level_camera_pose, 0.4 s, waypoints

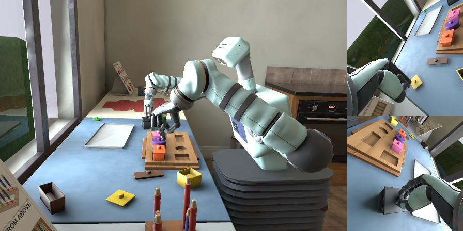R -113 377 1363, 7 100 6, -34 8 -94, 11, tips 13 27 104, 20 50 106, 5 50 105. L -15 246 674, 0 100 0, 90 0 -43, 0, tips 18 -37 68, 14 -41 105, 5 -37 63. Base. Camera 1247, 1 26 97, 100 -5 0
R472594591507600506466508406011t500500500i500500500m500500500 L496561419500600500590500457000t500500500i500500500m500500500 B500500500

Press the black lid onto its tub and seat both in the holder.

R471596589505600501466503406007t500502500i499497499 L496562418i499499500
